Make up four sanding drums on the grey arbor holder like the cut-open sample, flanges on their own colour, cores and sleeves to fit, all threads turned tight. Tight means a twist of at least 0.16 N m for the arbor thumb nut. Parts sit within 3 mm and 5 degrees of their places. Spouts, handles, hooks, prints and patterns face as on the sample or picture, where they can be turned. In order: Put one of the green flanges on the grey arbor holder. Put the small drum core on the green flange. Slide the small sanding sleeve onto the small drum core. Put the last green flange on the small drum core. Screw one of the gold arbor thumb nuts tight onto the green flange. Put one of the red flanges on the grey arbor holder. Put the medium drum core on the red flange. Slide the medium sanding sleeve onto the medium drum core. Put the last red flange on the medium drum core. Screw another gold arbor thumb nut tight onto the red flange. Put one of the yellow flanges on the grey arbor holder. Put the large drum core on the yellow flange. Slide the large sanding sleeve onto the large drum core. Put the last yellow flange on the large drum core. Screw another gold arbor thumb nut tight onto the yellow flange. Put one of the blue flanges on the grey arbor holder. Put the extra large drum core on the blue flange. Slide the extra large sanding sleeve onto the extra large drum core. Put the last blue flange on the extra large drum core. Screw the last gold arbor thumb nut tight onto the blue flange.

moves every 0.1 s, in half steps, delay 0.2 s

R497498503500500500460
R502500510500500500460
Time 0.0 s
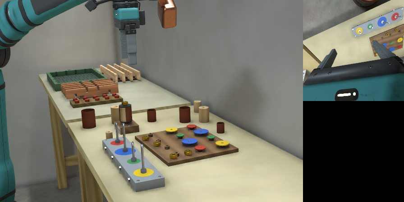C514 R486540525500600500479500598110

R511502520500500500460
R525512540500498498477
R540530561
R552550579500496500500
R560562589500496500500
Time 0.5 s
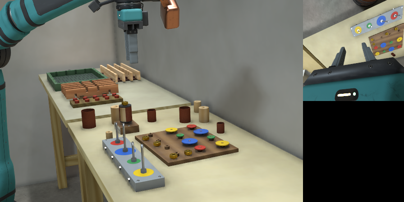C514 R489542530500600500478500598050

R563570593500496500500
R564572595500496498500
R564574595500496498500
R564576595502494500500
R564576595
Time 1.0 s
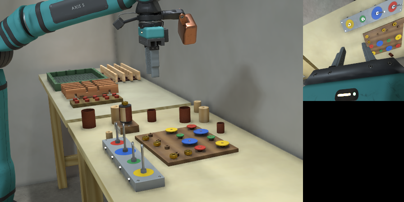C514 R502557548500600499476501597050

R564578595502496500500
R562576595500496498500
R563578593500496498500
R563576593502496498500
R563578591502496500500
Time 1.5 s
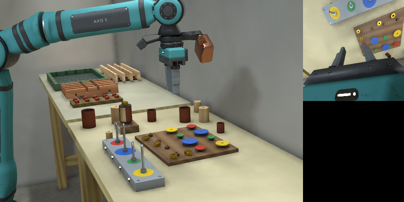C514 R516573568500600499472501596050

R563580591502496500500
R561580591500496500500
R561580593500496498500
R561580591502496498500
R561580591502496500500
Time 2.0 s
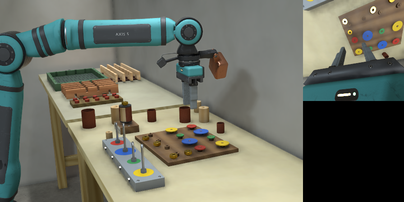C514 R529590587500600499470501595050

R560582589502494500500
R557580584
R551576573
R539562557500496498500
R525548540
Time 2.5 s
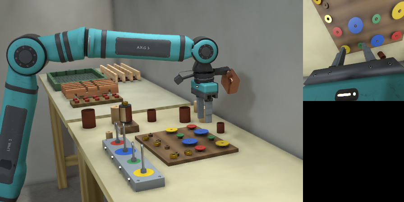C514 R542608604500600500467500594050

R513530524
hold
hold
R500500500
hold
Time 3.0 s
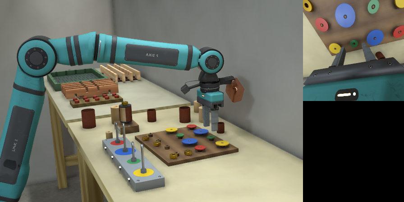C514 R546614610500600499466501594050

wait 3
R496496501
hold
R496494499
hold
hold
R498498500
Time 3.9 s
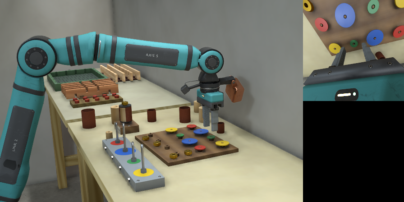C514 R545614610500600500466501594050

hold
R498500500
R498508502
R499518504
R499534504
R498542502
R500540500
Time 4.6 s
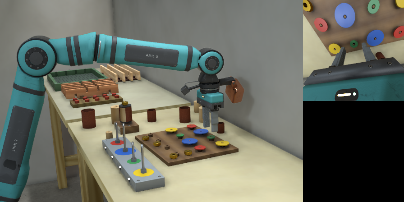C514 R545616610500600500466501594050

R500530500502500500500
R498516500
hold
R498498500500500500500
R498498500500500500460
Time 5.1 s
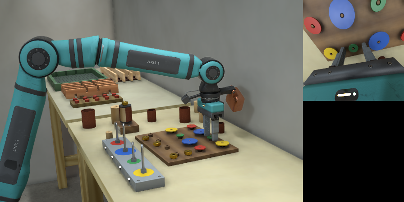C514 R546623610500600500466500594050

R498498500500500500460
R498498500500500500460
R498496500500500500473
hold
hold
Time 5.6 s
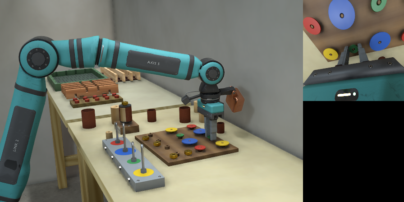C514 R546623610500600500466500594026

R496482499
R490466492
R465452473
R436448452
R409450432
R395454420
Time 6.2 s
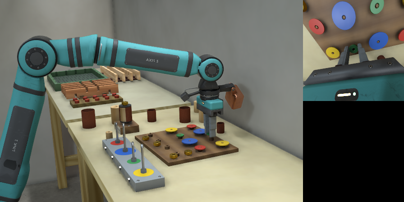C514 R543619608500600500465500594026

R390460415
R387464412
R387466412
R385468412
R385470412
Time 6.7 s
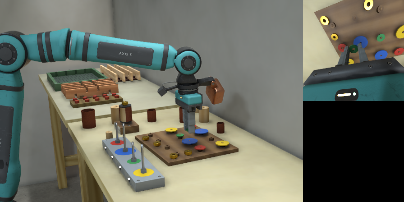C514 R522610591500600501466499594026

R385472412
R385474412
R385478412
R392482419
R402490427
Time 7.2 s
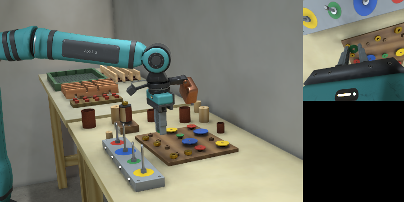C514 R498605573500600501466499594026

R427498444
R451508462
R473508479
hold
hold
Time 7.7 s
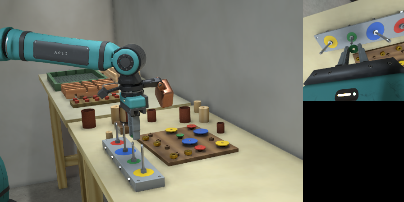C514 R482604560500600501466499594026

hold
hold
R496504499
R496512499
R496524499
R496532501
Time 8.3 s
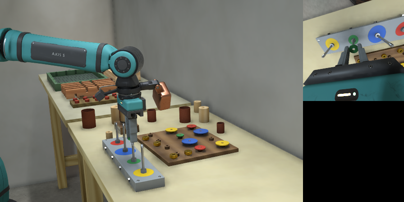C514 R481605559500600500466500594026

R498552500
R498566500
R498566500
R498552500
R498530500
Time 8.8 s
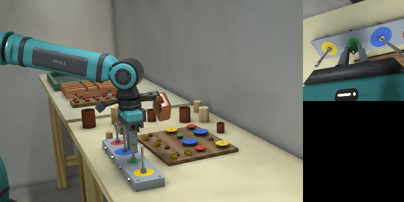C514 R481616559500600500466500594026

hold
hold
hold
R498500500500500500515
hold
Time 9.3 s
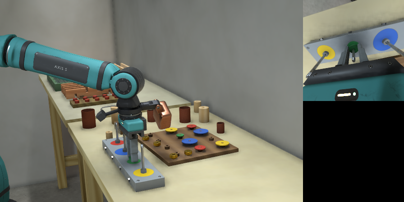C514 R481620559500600500466500594026

hold
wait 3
R498482500
R498462500
R498430500
R497402503500502500496
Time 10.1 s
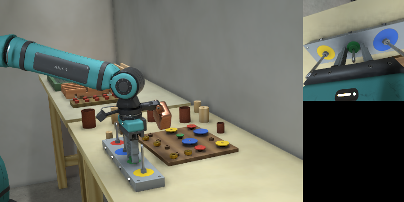C514 R481619559500600500466500594041

R493382514
R486378532
R475394563
R465418592
R455448614500502500500
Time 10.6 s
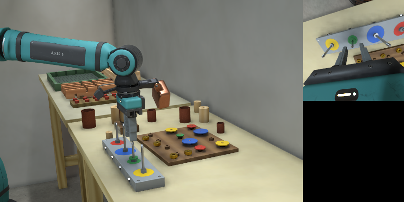C514 R480599562500600500466500594037

R451474625
R450496629
R450510629
R450520629
R450528629
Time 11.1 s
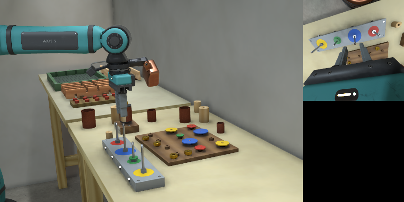C514 R471591586500600499467501594037

R450534628502502500500
R451544625
R454556620502502500500
R457568612
R465576592
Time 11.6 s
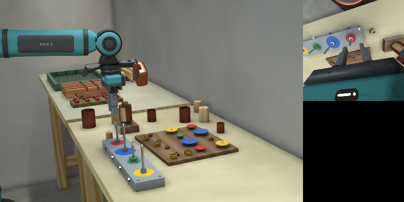C514 R462597612500600499468501595037

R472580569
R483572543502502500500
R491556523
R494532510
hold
